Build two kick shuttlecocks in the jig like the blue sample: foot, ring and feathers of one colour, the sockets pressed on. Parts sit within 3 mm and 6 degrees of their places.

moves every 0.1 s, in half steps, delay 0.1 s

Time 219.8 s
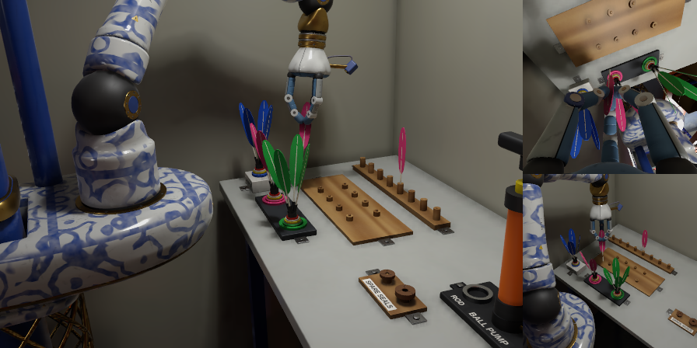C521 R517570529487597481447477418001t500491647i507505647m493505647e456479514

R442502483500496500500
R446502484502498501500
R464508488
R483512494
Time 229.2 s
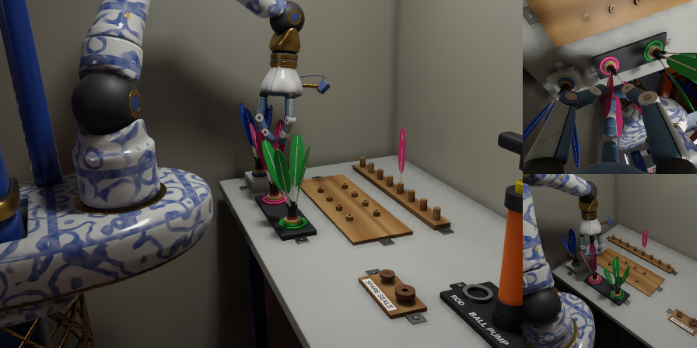C521 R503579524488597479451475416013t500484647i512508647m488508647e448474511

hold
hold
hold
R500498500
R502496501
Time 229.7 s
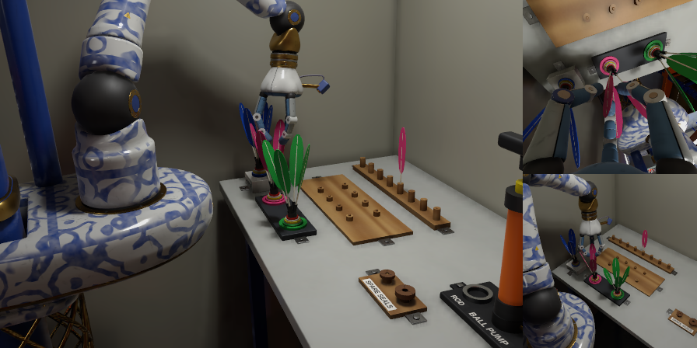C521 R503579524488597479451475416024t500480647i517510647m483510647e448474511

R503486503
R504472506
R505452510
R510432514
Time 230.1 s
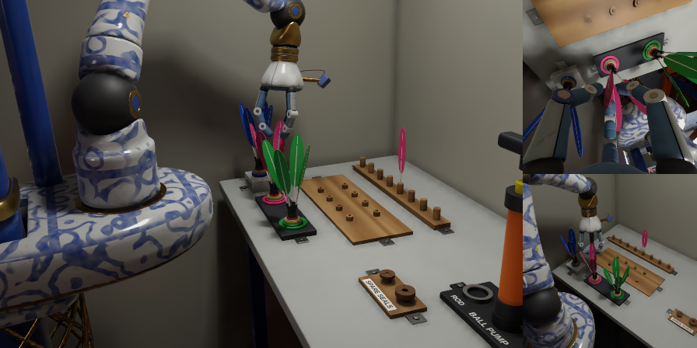C521 R504574525488597479451476416024t500480647i517510647m483510647e447473510

R517432513499492502500
R525452507501480503500
R532478501503470503500
R536494496503464503500
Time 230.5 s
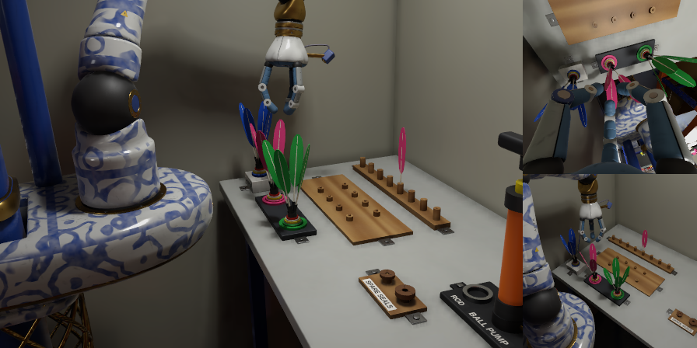C521 R508563527489597479459476412024t500480647i517510647m483510647e447471507

R534500494503462503500
R534500494503462503500
R534500494505464504500
R536502494506464502500
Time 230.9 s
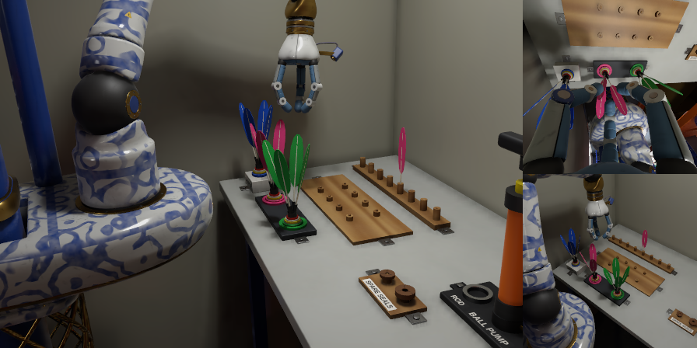C521 R515562526492597478485477404024t500480647i517510647m483510647e451472507

R536502494506462502500
R534502494504462501500
R534502494503464503500
R534502494503464503500
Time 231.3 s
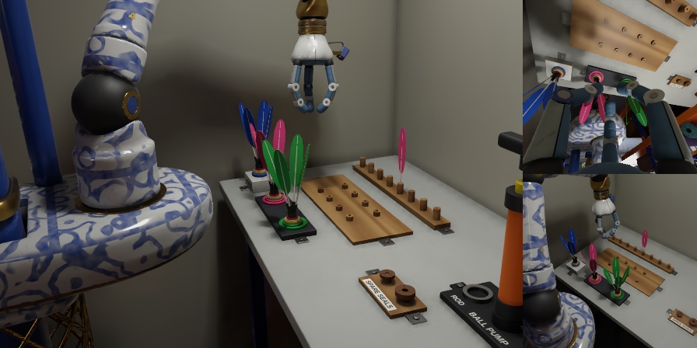C521 R523563525496598480512480403024t500480647i517510647m483510647e455473506

R534502494506462502500
R534502494506462502500
R534502494506464502500
R536502494503464503500
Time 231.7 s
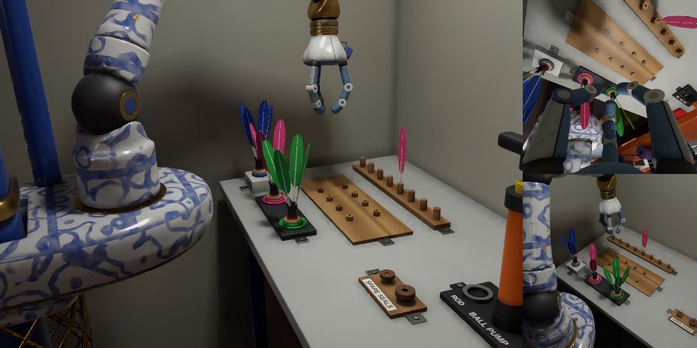C521 R530563524499598482539484409024t500480647i517510647m483510647e460475505

R534502494503462503500
R534502494506462502500
R534502494506464502500
R535502492506464502500
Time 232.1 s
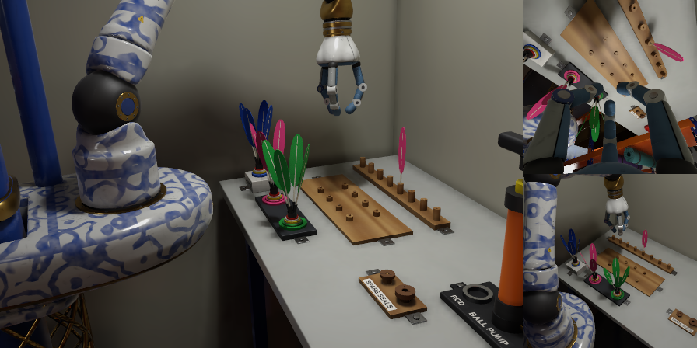C521 R538564523501599485562487423024t500480647i517510647m483510647e465476504

R534502494503464503500
R534502494503462503500
R534502494505462504500
R534502494506464502500
